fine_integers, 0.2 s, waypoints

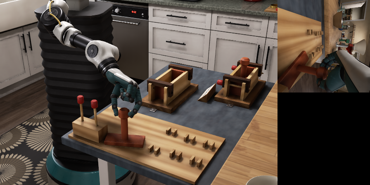R 445 -778 118, 5 -70 -71, 100 7 0, 29, tips 15 23 124, 24 68 125, 6 67 125, -9 40 63, -21 39 57. Base. Camera 694 -1682 638, -20 88 -43, 98 21 -1
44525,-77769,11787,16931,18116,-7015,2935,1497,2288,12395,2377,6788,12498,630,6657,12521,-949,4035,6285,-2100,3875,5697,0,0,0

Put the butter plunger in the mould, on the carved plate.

44574,-77756,11857,16908,18132,-7005,1468,1688,3956,12035,2270,5982,12294,604,5810,12244,-951,4041,6039,-2013,3977,5459,-6,4,1
